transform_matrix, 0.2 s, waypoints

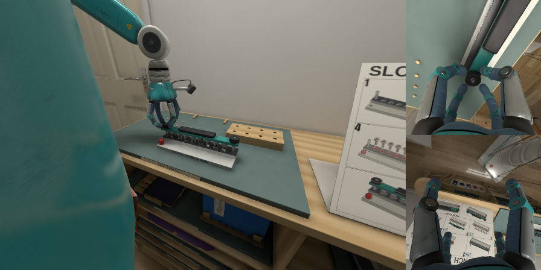R 383 -167 317, 0 0 -100, 0 100 0, 126, tips 0 -73 123, 72 0 123, 0 72 123, -72 0 123. L 266 480 93, 0 0 -100, 16 -99 0, 35, tips 0 24 123, 24 0 123, 0 -24 123, -24 0 123. Base. Head 55 28. Camera 128 75 265, 51 72 -47, 82 -57 0
right matrix: -1.000 0.001 -0.003 0.383 0.001 1.000 0.003 -0.167 0.003 0.003 -1.000 0.317; gripper: 0.126; thumb: 0.000 -0.073 0.123; index: 0.072 0.000 0.123; middle: 0.000 0.072 0.123; ring: -0.072 0.000 0.123
left matrix: 0.986 0.164 0.002 0.266 0.164 -0.986 0.000 0.480 0.002 0.001 -1.000 0.093; gripper: 0.035; thumb: 0.000 0.024 0.123; index: 0.024 0.000 0.123; middle: 0.000 -0.024 0.123; ring: -0.024 0.000 0.123
base: 0.000 0.000 0.000
head: 0.960 0.488

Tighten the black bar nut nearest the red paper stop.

right matrix: -1.000 0.001 -0.004 0.383 0.001 1.000 0.003 -0.168 0.004 0.003 -1.000 0.317
left matrix: 0.794 0.608 0.001 0.266 0.608 -0.794 0.001 0.481 0.002 0.000 -1.000 0.092; gripper: 0.036; thumb: 0.000 0.025 0.123; ring: -0.025 0.000 0.123
head: 0.958 0.488
